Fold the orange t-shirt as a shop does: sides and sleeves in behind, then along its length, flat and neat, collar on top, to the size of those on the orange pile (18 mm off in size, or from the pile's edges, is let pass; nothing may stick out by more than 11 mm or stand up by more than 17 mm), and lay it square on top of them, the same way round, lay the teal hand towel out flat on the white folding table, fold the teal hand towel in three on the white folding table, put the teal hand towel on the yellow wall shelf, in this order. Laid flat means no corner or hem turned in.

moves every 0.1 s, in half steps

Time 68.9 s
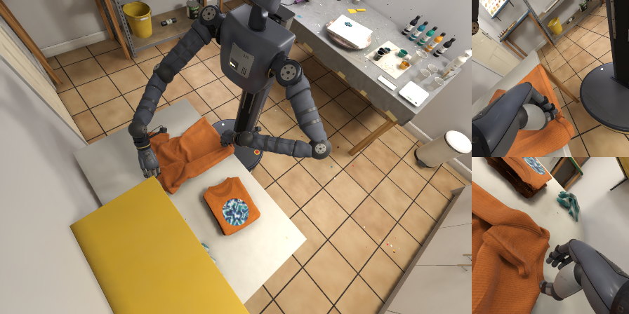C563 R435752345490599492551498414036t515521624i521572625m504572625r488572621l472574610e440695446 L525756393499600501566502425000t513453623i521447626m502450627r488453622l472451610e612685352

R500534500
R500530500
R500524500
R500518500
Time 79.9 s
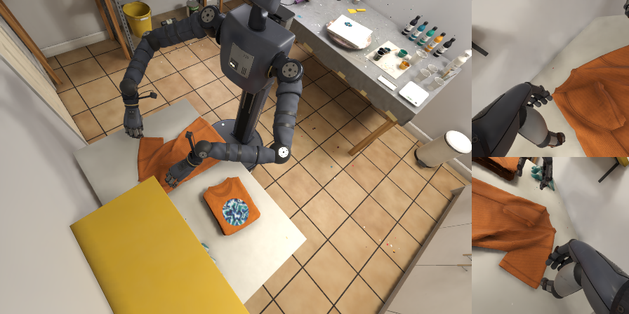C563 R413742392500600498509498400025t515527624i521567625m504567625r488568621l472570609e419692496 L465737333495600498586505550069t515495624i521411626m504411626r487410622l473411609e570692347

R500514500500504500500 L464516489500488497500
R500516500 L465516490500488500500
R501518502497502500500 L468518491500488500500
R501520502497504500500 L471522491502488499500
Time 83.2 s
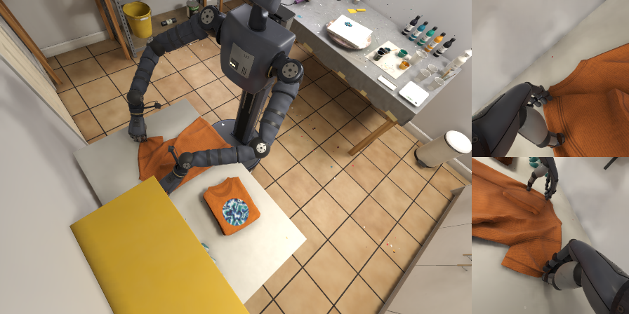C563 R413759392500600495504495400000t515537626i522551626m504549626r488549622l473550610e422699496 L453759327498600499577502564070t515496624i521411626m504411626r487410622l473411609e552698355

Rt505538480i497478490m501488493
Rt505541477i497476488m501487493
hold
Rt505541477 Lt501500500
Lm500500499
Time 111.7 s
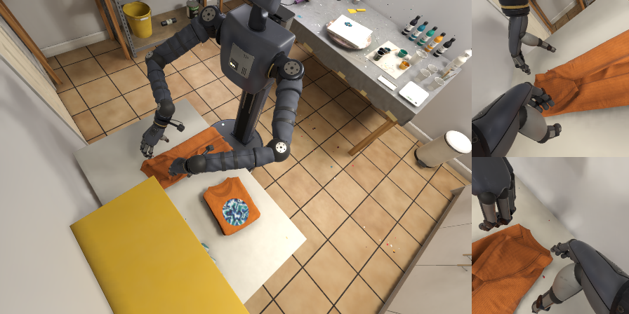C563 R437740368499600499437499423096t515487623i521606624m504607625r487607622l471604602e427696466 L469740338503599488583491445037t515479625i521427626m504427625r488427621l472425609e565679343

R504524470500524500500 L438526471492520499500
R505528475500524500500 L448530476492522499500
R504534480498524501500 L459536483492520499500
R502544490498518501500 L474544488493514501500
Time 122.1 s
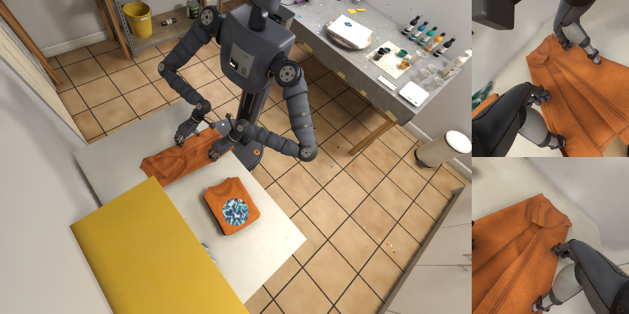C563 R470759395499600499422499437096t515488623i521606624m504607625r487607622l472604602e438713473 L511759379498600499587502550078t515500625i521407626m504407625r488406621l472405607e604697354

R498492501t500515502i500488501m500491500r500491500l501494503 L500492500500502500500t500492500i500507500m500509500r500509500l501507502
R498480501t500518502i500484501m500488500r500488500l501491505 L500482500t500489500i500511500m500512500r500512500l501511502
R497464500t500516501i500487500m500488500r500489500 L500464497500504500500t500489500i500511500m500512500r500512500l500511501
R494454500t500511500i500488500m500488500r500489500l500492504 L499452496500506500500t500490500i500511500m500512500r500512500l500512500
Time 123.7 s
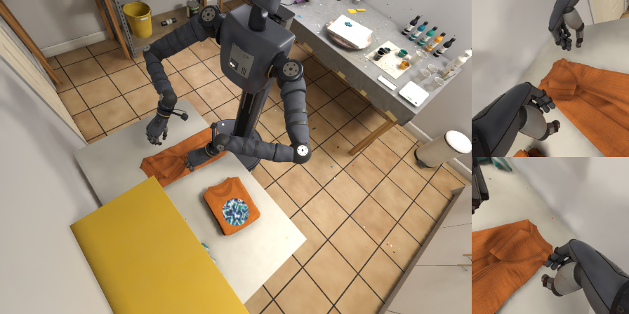C563 R439738379499600499446499416017t516533623i521563625m504565625r488567622l472569609e423695476 L483738351499600500598501519023t515472624i521434625m504434625r488433622l473431609e587682343

R465502469499492498500i500503501m500501500 L445502458500506500500
R465502469498494501500 L442502460500506500500
R467504471498494501500 L440504462498506501500
R468506472500494500500e498488486 L440506464498506501500e442496503
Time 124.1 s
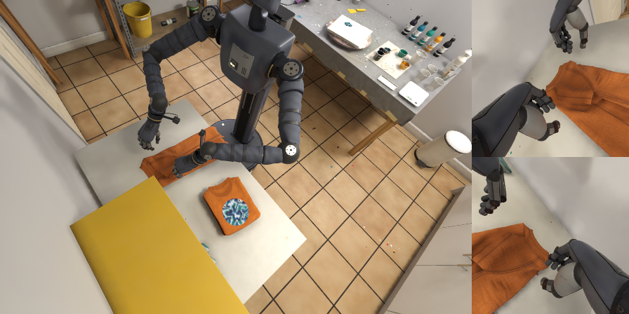C563 R432739372499600499451499413024t515527624i521566626m504566625r488567622l472569609e423693473 L470738342499600500599501514024t515473624i521434625m504434625r488433622l473431609e574682343

R469508474500494500500 L439508466500506500500
R469510474498494501500 L437512467500506500500
R471516475500494500500 L434516470500504503500
R472518477500494500500 L434516470498504501500
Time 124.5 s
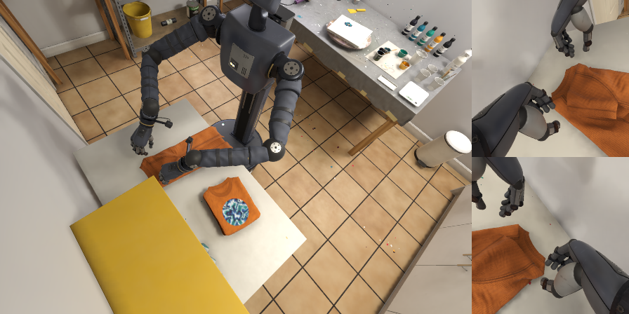C563 R425741366499600499455499411024t515527624i521566626m504566625r488567622l472569609e424692469 L456741335498600500599502510024t515473624i521434625m504434625r488433622l473431609e559683345

R477518480500494500500 L440518473498504501500
R480518483498494501500 L448518476498504501500
R487514488 L464514483
R492510494500498500500 L479508491500502500500
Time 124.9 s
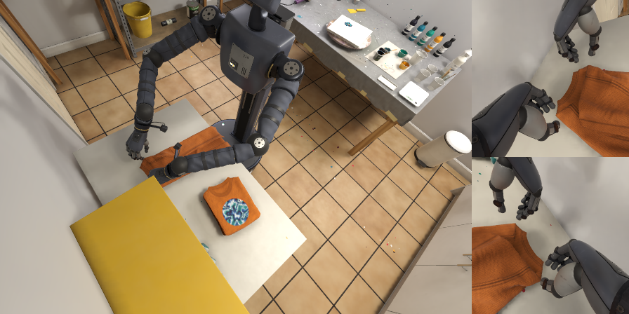C563 R421745363499600499459498409024t515527624i521566626m504566625r488567622l472569609e425692466 L445745330498600500600502507024t515473624i521434625m504434625r488433622l473431609e545685351

L490504495
hold
hold
R500500500
Rt500496500i500504500m500504500r500504500l500504500
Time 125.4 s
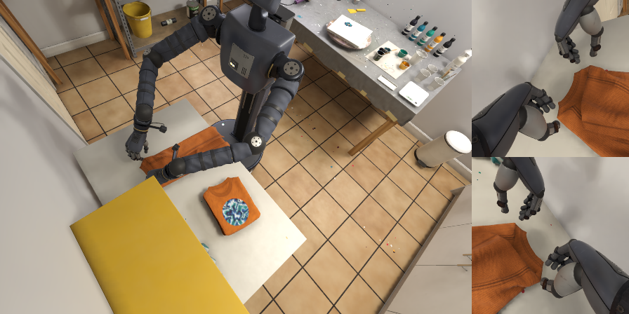C563 R420745362499600499459499409024t515527624i521566626m504566625r488567622l472569609e425692466 L443745330498600500600502506024t515473624i521434625m504434625r488433622l473431609e543685352

R505500503500502500500t500488500i500512500m500512500r500511500l500512500 L500500500
R512500505500506500500t500483500i500517500m500517500r500514500l500515500 L498500501
R519500510500512500500r500512500l501511500 L494502502499500498500
R529500515500518500500r500508500 L493504501
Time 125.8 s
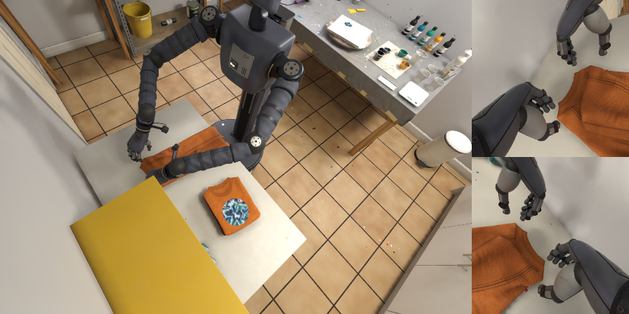C563 R422746363499600499455499411056t515512624i521582626m504582625r487581622l472584610e425693466 L443746330499600500600501507024t515473624i521434625m504434625r488433622l473431609e542685352

R537502518500522500500l500503500 L490506501500500497500
R540502519500524500500i500501500 L490508501
R540504518500524500500 L493510501500500497500
R538504517500524500500e509512495 L496512501
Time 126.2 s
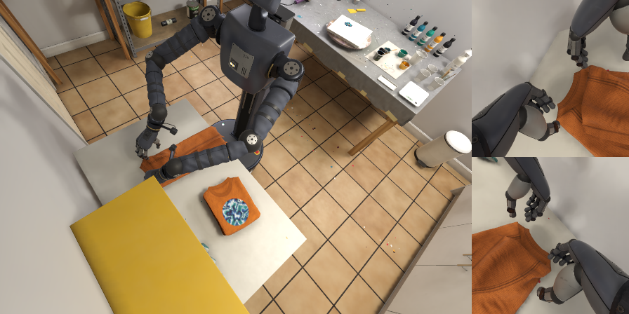C563 R430746367499600499440498420060t515509624i521584626m504584625r487585622l472587610e427697467 L441747330501600500600499506024t515473624i521434625m504434625r488433622l473431609e539685355

R540506516500526500500e512512490 L497512500
R541508514500526500500 L497514500499500498500
R540516516500526500500 L500516500
R536522514503526500500 L501520502
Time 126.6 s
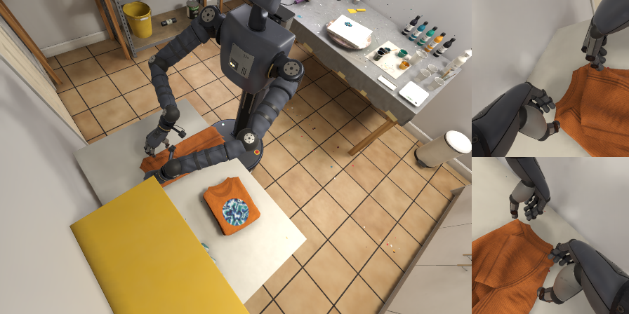C563 R439748371499600498425498433060t515509624i521584626m504584625r487585622l472587610e431701465 L441751330502600500600498506024t515473624i521434625m504434625r488433622l473431609e537686356

R523530509503520500500 L502526499
R510536502500512500500 L500530500
R500538503 L500530500
R500534503 L498526501
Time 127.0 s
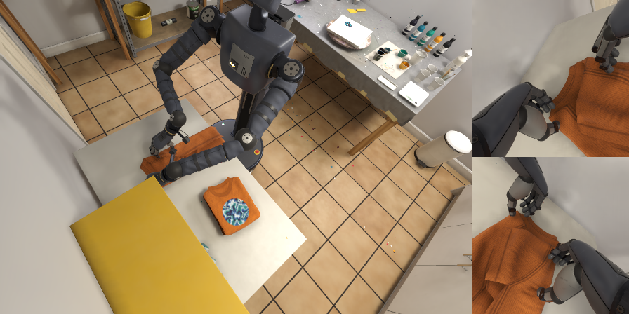C563 R442755372499600499419498442060t515509624i521584626m504584625r487585622l472587610e435705463 L441757330502600500600498506024t515473624i521434625m504434625r488433622l473431609e535689359

R497524503 L500518500
R498514501 L500510500
L500506500
hold
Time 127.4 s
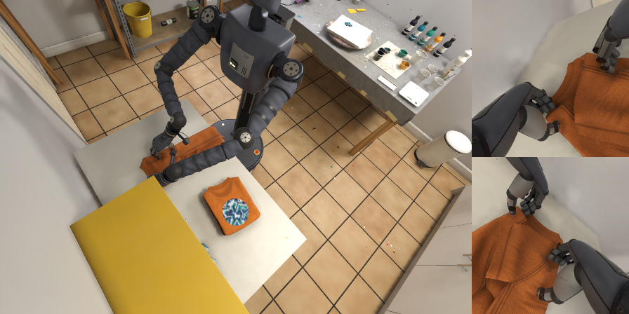C563 R442759372499600499419498442060t515509624i521584626m504584625r487585622l472587610e435706464 L441759330502600500600498507024t515473624i521434625m504434625r488433622l473431609e534690360

R498504501
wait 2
R498504501
R497504503m500501500 Lt501499500
R497504505i500500499
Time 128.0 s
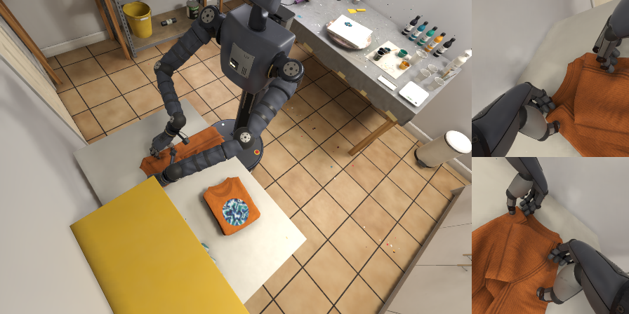C563 R442759372499600499419498442061t515509624i521584626m504584625r487585622l472587610e435706464 L441759330502600500600498507024t515473624i521434625m504434625r488433622l473431609e534690360

R494504508m500501501
R492504509 Li500499501
R491504511
R491504511i500500501
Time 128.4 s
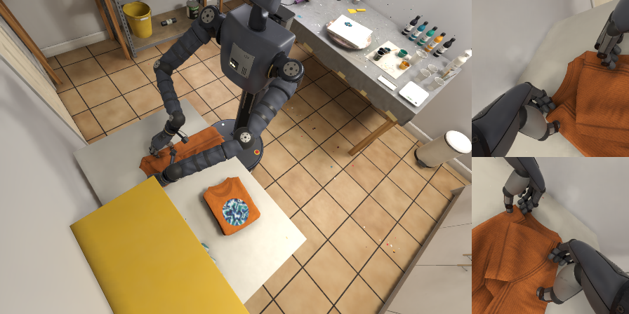C563 R441759374499600499419498442061t516509624i521584625m504585626r487585622l472587610e434706466 L441759330502600500600498507024t515473624i521434626m504434625r488433622l473431609e534690360

R491506511e491494508
R491506511
R492504509
R494504508
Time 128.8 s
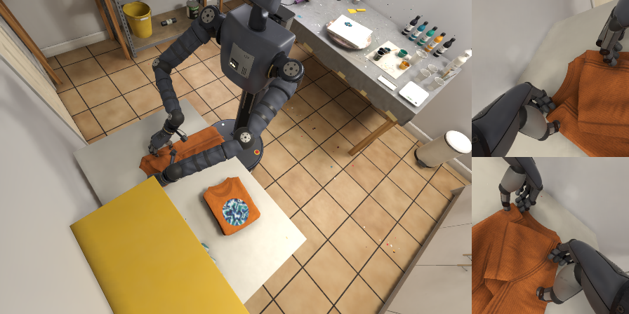C563 R439759376499600499419498441061t516509624i521584626m504585626r487585622l472587610e433705467 L441759330502600500600499507024t515472624i521434626m504434625r488433622l473431609e534690360

Rt498500500m499500499
R495504504
hold
Rt497500500 Lt500501500
Rm501500500
Ri499500499 Li500498499
R497502503t499508500i500493499m500493500r500493500l500494500
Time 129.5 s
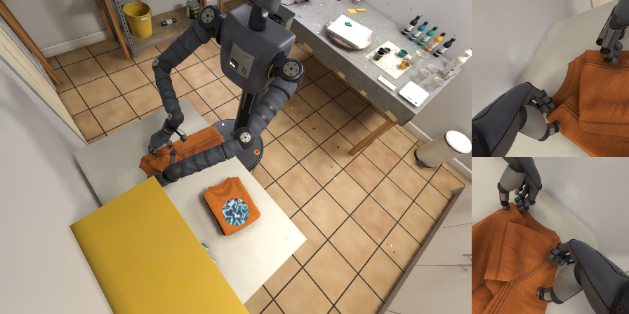C563 R439759376499600499419498441061t515509624i521584625m504585625r487585622l472587610e433705468 L441759330502600500600499507024t515473624i521434625m504434625r488433622l473431609e534690360

R497494503t500512500i500488500m500488500r500488500l500489500
R498482501t500512500i500488500m500488500r500488499l500490499
R499466498t500511500i500488500m500488500r500489499l500491499
R497458497500496500500t500508500i500496500m500496500r500494500l500496500 Li501500501
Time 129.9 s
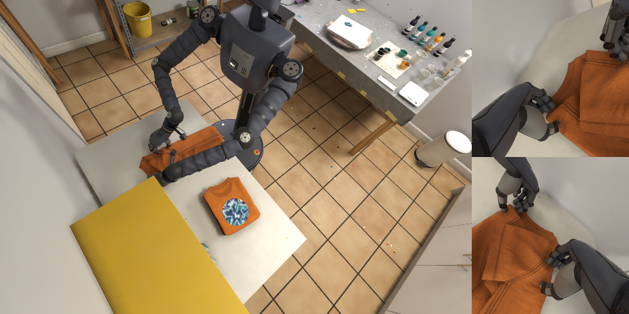C563 R439755376499600499419498442034t515522625i521570625m504571625r487571621l472574609e432704468 L441759330502600500600498507025t515473624i521433625m504434625r488433622l473431609e534690360

R495462497500490500500t500503500i500496500m500495500r500496500l500495500
R488470492500482500500t500499500i500501500m500500501r500497500l500495500 Lt499500501
R474476485500474500500t501512497i500493499m500496499r500495500l500493500
R465482480500472500500t500502500i500499500m500499500r500500501l500499500
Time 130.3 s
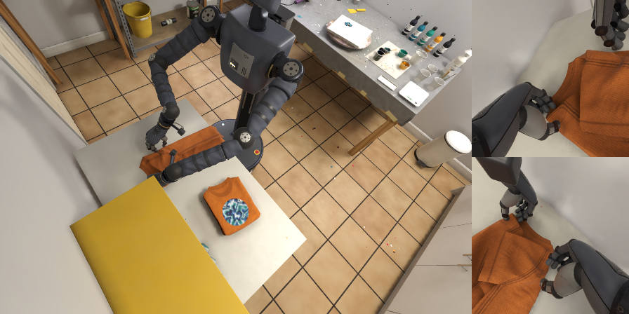C563 R436748374499600499427498432025t516527624i521567625m504567625r487565622l472567609e428700469 L441759330502600500600498507024t515472625i522433625m504434625r488433622l473431609e534690360

R459488474500470500500t500509498i500496499m500497499r500502500 Li499500500
R455490473500470500500t499496501i500502501m500500501
R457496474500470500500l500501500e485472497
R459500474500472500500m500501500
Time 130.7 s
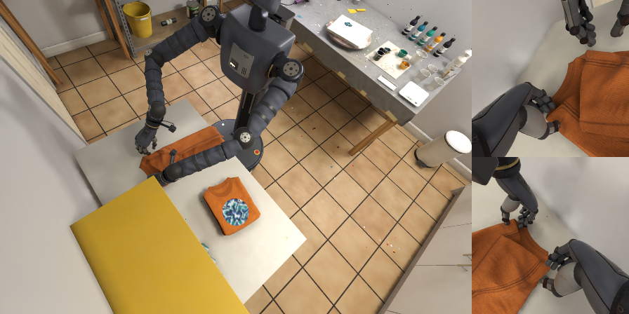C563 R428746370499600499442499419020t515531624i521565625m504566625r487567622l472568609e425695470 L441759330502600500600498507024t515472625i521433625m504434625r488433622l473431609e534690360

R462504477500474500500 Lt500501499
R470506481499480498500
R480504486497486500500 Li500501500
R491502492498492501500
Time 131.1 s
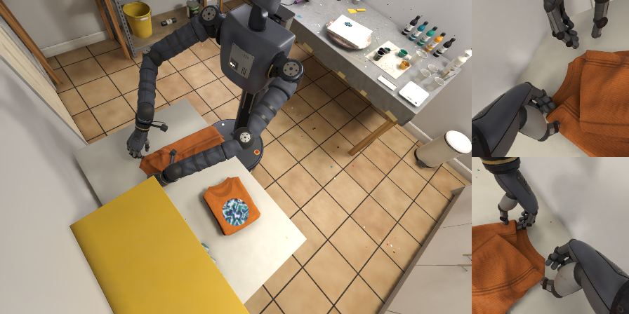C563 R420747365499600499458498409024t515528624i521566626m504566625r487567622l472568609e424692468 L440759330502600500600498507024t515473624i521434625m504434625r488433622l473431609e534690360

hold
R500500500
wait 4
R501502502
Lt500499500
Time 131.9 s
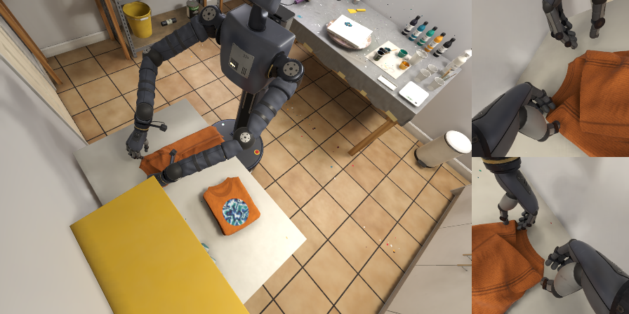C563 R420747365499600498459498409024t515528624i521566626m504566625r487567622l472568609e424692468 L440759330502600500600498507024t515473624i521434625m504434625r488433622l473431609e534690360

Lt500499501i500499500
hold
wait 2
R500502497502502499500
R499508496
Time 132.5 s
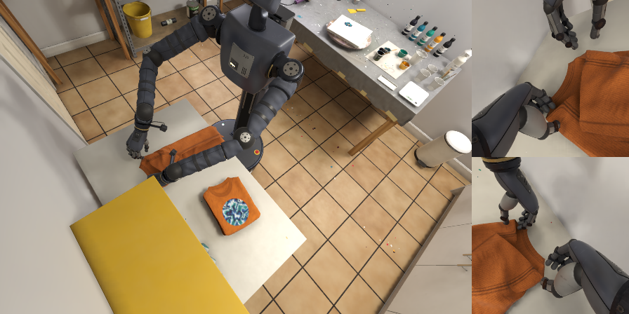C563 R420747365499600499458499409024t515528624i521566626m504566625r487567622l472568609e424692468 L441759330502600500600498507024t515472625i521433625m504434625r488433622l473431609e534690360

R499514493502504499500
R498520491504506499500 Li501500500
R498526491504508499500 Lt500501499
R496528493504508499500
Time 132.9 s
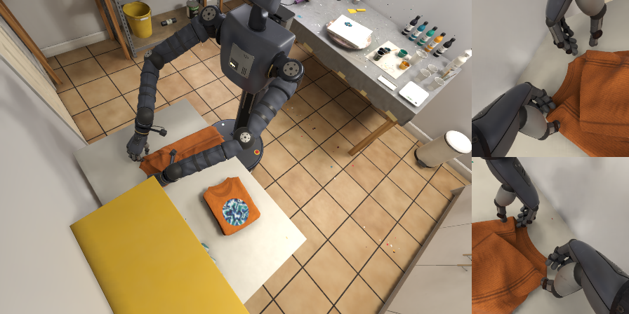C563 R419752363500600502454502411024t515528624i521566626m504566625r487567622l472568609e426694465 L441759330502600500600498507024t515472624i522434625m504434625r488433622l473431609e534690360

R499530496
R499530498500502500500
R500528500 Li499500500
R500524500
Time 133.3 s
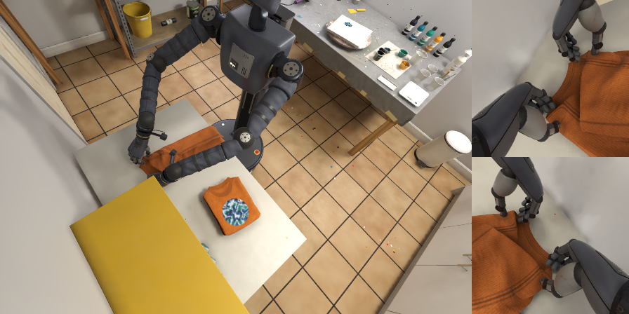C563 R419758363501600502453502412024t515528624i521566626m504566625r487567622l472568609e429696463 L441759330502600500600498507024t515473624i521434625m504434625r488433622l473431609e534690360

R500518500
R500510500 Lt499500501
hold
R500508500
hold
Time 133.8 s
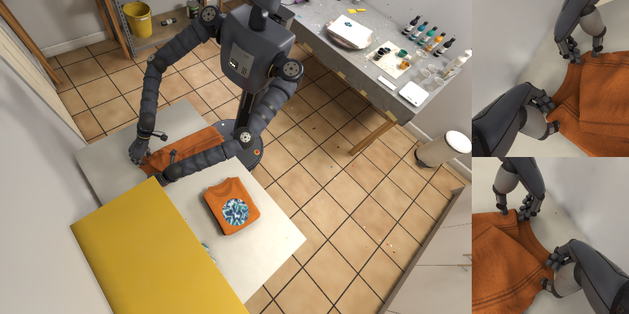C563 R419759363501600502453502412024t514527624i521566626m504566625r487567622l472568609e429697463 L441759330502600500600498507024t515472625i521434625m504434625r488433622l473431609e534690360

hold
Rt501504500i500495499m500496500r500496500l500496500 L502504499t500495500i500504501m500503501r500504500l500504500
R500506503t501505500i500494499r500495500l500495500 L504504499i500505500m500504500r500505500l500505500
R500506503498500501500i500495500m500496500r500495500l500495500 L504504499501500502500t500494500i500506500m500505500r500505500l500505500
R500508503t500505500i500496500m500496500r500495500l500495500 L504504499t500494500i500507500m500505500r500505500l500505500
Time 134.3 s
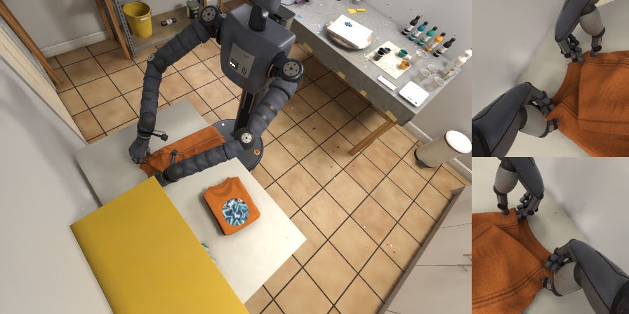C563 R419759363500600501453501412016t515530624i521561625m504562625r487562622l472563609e429697463 L441759330501600500600499507014t515467625i521439626m504438625r488439622l472436609e535690360

Ri500496500m500496500r500495500l500495500 L504504499t500494500i500506500m500505500r500505500l500505500
R500508503t500505500i500495500m500495500r500495500l500495500 L503506500t500494499i500507499m500505500r500505500l500505500
R500508503498500501500t501505500i500496500m500495500r500495500l500495500 L503506500t500493499i500508499m500505500r500505500l500505500
Rt501506500i500495500m500495500r500495500l500495500 L504506499500500503500m500505500r500505500l500505500
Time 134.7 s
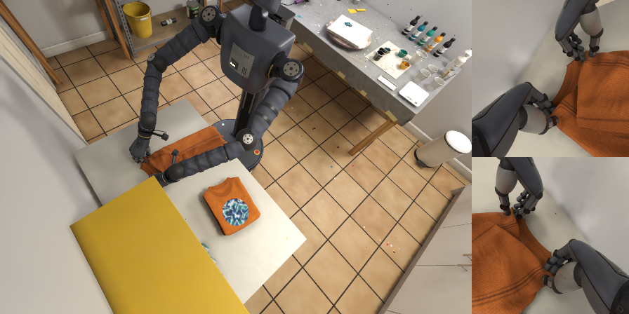C563 R420759363500600501453500412007t515534625i521556625m504556625r487555622l472557609e429698464 L442759330501600500600499507003t515462625i521446626m504444626r488445622l472443609e536691359

Rt501506500i500495500m500495500r500495500l501495500 Lt500494500i500506499m500505500r500505500l500505500
Rt500507500i500495500m500495500r500495500l501495500 L502506499500500500500t500499499i500507498m500506499r500505500l500506500
Rt500507499i500494499m500495500r500495500l500495500 Lt500499499i500503499m500507499r500505500l500506500
Rt500504500i500494499m500495500r500495500 Lm500507499r500504500
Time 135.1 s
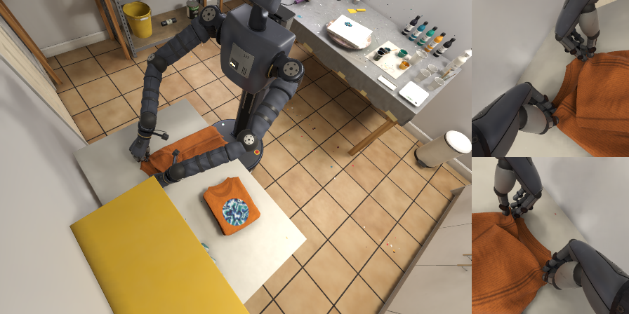C563 R420759363500600500453500412000t515537626i521552626m504551626r487550622l472551609e429698464 L442759330500600500600500507001t515463625i522447626m504448626r488451622l472449610e537691358

Rt501512497m500498499l500498500 Lt500489497i499506498m500503498
Rt503527489i498487494m501494496 Lt502474490i498514494m501506495
Rt505541479i497480490m501489493 Lt504462481i498521490m501509493
Rt506544476i497478489m501488493 Lt505459478i498523489m501511494
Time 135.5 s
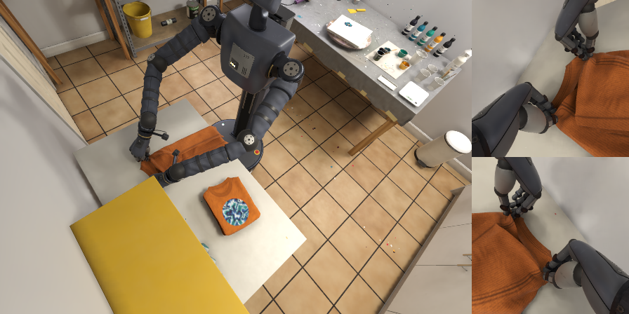C563 R420759363500600500453500412000t514540625i521550626m502550625r487547622l472549609e429698464 L443759330500600500600500507000t515461625i520447626m504448625r488453622l472451609e538691358

hold
Rm503489494
Lt505461478i497525488m501513493
hold
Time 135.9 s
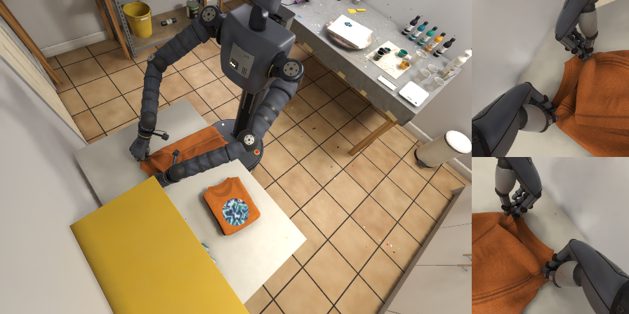C563 R420759363500600500453500412000t514542625i522550626m502550625r487547622l472549609e429698464 L443759330500600500600500507000t516459625i522446627m501449625r488453622l472451609e538691358

R498506501 L498502501t505461478
R498500501497500500500 L498496501501500502500i497526488
R500492503496500501500 L501490502500500503500e515492487
R501484504496500501500 L501482502500500506500t505461478
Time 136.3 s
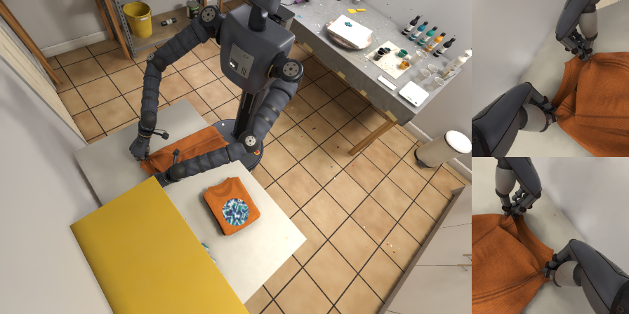C563 R420758364499600498453498412000t513546624i521546624m501551626r487547622l472549609e428698466 L443758330498600500600502507000t515459624i521446627m502451624r488453622l472451609e539691357

R501478504495500504500t507538479m503488494 L503474503498500507500m503510495
R504474505494500505500 L504472505499500508500
R505472503493500504500e489490515 L507472505499500508500
R505474503493500504500 L507474505501500507500m503510495
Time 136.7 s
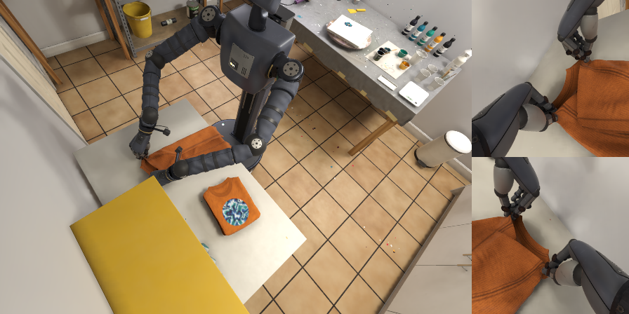C563 R420752364496600494453493412000t515548624i522547624m508554627r487547622l472549609e426697469 L444752331493600499599508507000t515459625i521446627m502451625r488453622l472451609e545689353

R505474503493500504500 L507474505501500507500
R507474505494500502500 L507474505499500508500t505460477i497527487
R507474508494500502500 L508474503499500508500
R508476506493500504500 L508476506499500508500
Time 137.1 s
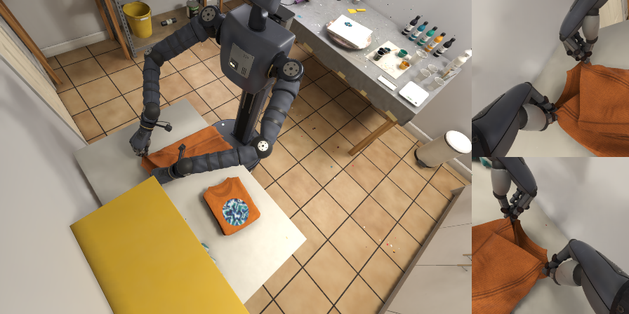C563 R421747365494599489453488412000t515548624i522547624m508554627r487547622l472549609e425696472 L445747332487599499599513507000t516457624i522447627m502452625r488453622l472451609e551688350

R508480506493500504500 L508478506501500507500t505462478
R505482503 L507482505501500504500
R504488502497500503500 L505488503500500503500
R503492500 L503494500500500503500
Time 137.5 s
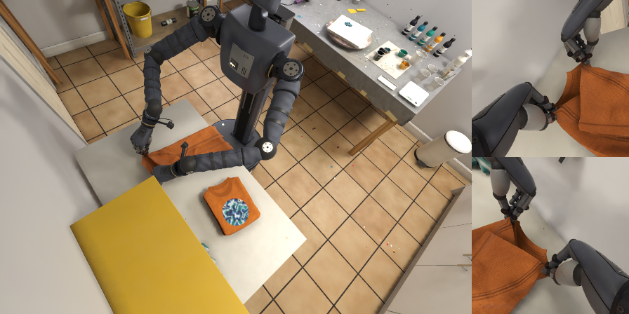C563 R423743366491599485454483413000t515548624i522547624m508554627r487547622l472549609e424696474 L446743333483599499598517507000t515455624i523446627m502451625r488453622l472451609e555688348

R501498502
Lm503511494
hold
hold
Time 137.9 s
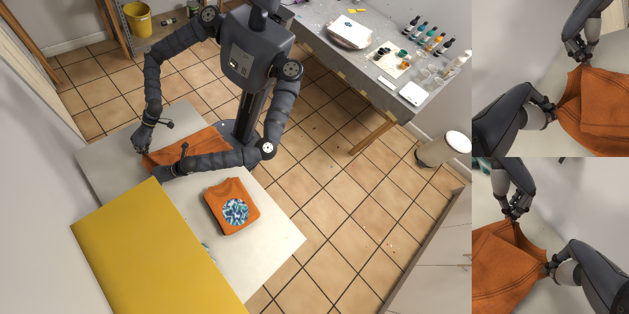C563 R423743366491599485454483413000t515548624i522547624m508554627r487547622l472549609e424696474 L446743333483598499598517507000t515454624i523446627m507449627r488453622l472451609e555688348

hold
hold
hold
R500498500
R501494502 L501494502497500500500
